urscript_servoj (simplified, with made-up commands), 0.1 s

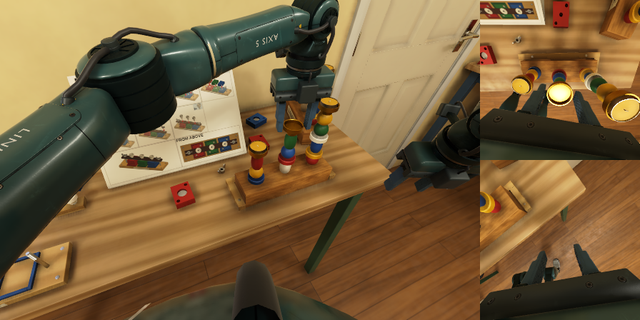R joints 97 75 -99 121 -100 78 47, 425 -322 142, 25 0 -97, 1 -100 1, 53. L joints 97 -13 -87 41 -86 95 65, 534 -94 207, 0 -2 -100, 19 -98 2, 54. Torso joints 421. Base. Camera 111 4 502, 71 4 -70, 5 -100 0
right: servoj([1.6962, 1.3049, -1.7200, 2.1087, -1.7444, 1.3581, 0.8189])
right: rq_move(132)
left: servoj([1.6865, -0.2234, -1.5098, 0.7218, -1.5094, 1.6657, 1.1388])
left: rq_move(129)
set_torso([0.421])
set_base([0.000, 0.000, 0.0000])

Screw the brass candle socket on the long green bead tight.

left: servoj([1.6899, -0.2251, -1.5180, 0.7169, -1.5010, 1.6658, 1.6331])
set_base([0.000, 0.000, 0.0001])
